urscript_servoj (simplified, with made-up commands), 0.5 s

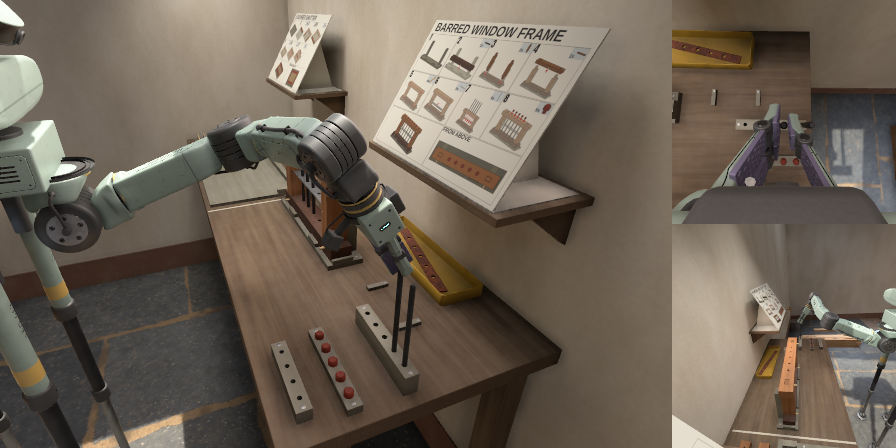R joints 2 110 82 78 -78 -97 -79, 755 -392 245, 50 1 -87, 1 -100 0, 9. Torso joints 610. Base. Camera 444 -871 622, 33 81 -48, 93 -38 0
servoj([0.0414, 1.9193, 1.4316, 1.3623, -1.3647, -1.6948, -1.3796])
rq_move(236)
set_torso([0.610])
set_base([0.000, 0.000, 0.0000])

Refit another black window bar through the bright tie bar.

servoj([0.0064, 2.0063, 1.3670, 1.3073, -1.4320, -1.7464, -1.2889])
rq_move(254)
